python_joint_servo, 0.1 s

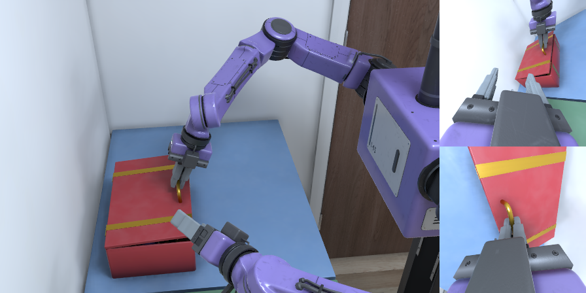R joints 113 22 67 86 -64 -79 -6, 609 -68 150, 36 1 -93, 93 2 36, 9. L joints 98 79 81 108 -4 -32 -122, 576 217 271, 55 -82 -14, -58 -26 -77, 62. Torso joints 671. Base. Camera 560 856 890, -5 -82 -57, -100 7 -2
right.servo_j([1.964, 0.389, 1.164, 1.499, -1.121, -1.380, -0.111])
right.gripper.move(0.009)
left.servo_j([1.702, 1.375, 1.410, 1.882, -0.071, -0.566, -2.134])
left.gripper.move(0.062)
torso.move(0.671)
base.move(0.000, 0.000, 0.000)

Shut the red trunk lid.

right.servo_j([1.958, 0.387, 1.161, 1.496, -1.117, -1.378, -0.114])
right.gripper.move(0.006)
left.servo_j([1.701, 1.374, 1.411, 1.881, -0.070, -0.566, -2.135])
